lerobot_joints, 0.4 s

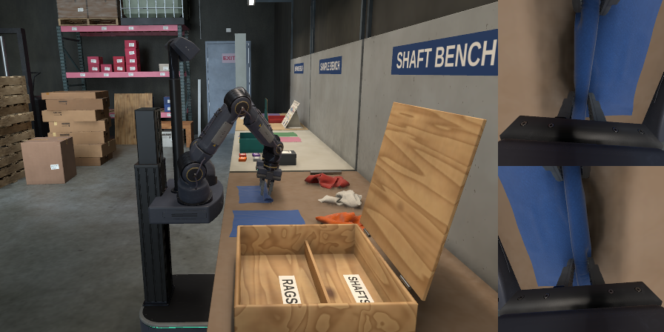R joints -18 38 6 107 -22 54 -49, 384 -65 824, -16 0 -99, 99 0 -16, 25. L joints -10 38 14 108 -29 56 -45, 385 77 825, -16 0 -99, -99 -1 16, 25. Torso joints 435. Base. Camera 295 -1817 1374, 1 97 -23, 100 -1 -1
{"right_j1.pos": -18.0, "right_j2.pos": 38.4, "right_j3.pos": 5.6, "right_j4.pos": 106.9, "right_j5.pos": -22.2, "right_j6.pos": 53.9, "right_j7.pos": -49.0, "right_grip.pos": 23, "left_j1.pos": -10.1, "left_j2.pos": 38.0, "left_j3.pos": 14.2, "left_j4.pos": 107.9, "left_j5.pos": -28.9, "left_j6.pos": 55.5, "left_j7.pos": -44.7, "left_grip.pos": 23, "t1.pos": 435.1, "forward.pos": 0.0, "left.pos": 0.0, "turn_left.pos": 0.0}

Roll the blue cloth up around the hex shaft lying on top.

{"right_j1.pos": -28.0, "right_j2.pos": 32.2, "right_j3.pos": -1.0, "right_j4.pos": 119.3, "right_j5.pos": -35.0, "right_j6.pos": 37.5, "right_j7.pos": -34.2, "right_grip.pos": 0, "left_j1.pos": -18.8, "left_j2.pos": 31.1, "left_j3.pos": 8.1, "left_j4.pos": 120.7, "left_j5.pos": -42.6, "left_j6.pos": 39.4, "left_j7.pos": -28.9, "left_grip.pos": 0, "t1.pos": 435.3, "forward.pos": 0.0, "left.pos": 0.1, "turn_left.pos": 0.0}
